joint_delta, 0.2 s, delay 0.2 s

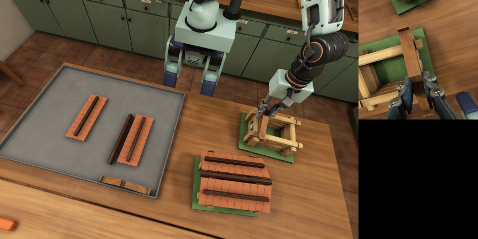R joints -44 32 -7 99 5 50 36, 427 316 139, 1 0 -100, -3 -100 0, 19. Torso joints 414. Base. Camera 840 53 671, -49 -5 -87, -23 97 8

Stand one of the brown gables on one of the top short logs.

R500514501505503482503481
